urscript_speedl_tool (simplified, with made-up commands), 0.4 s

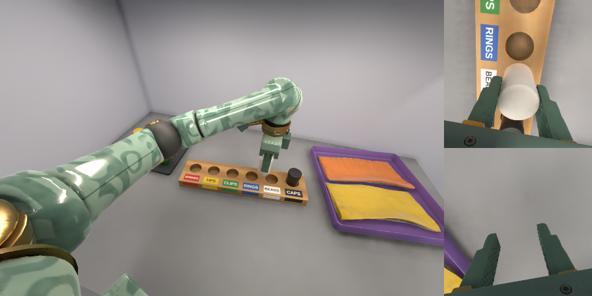R 402 380 53, 1 100 0, -39 1 -92, 45. L 133 389 374, 0 100 0, 31 0 95, 38. Base. Head 32 41. Camera 1287, 0 66 75, 100 0 0

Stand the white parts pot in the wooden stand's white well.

right: speedl(in_tool([0.000, 0.000, 0.000, 0.00, 0.00, 0.00]), a=5)
right: rq_move(152)
left: speedl(in_tool([-0.063, 0.002, 0.027, 0.00, 0.00, 0.00]), a=5)
left: rq_move(173)
set_base([0.000, 0.000, 0.000])
set_head([0.00, 0.00])
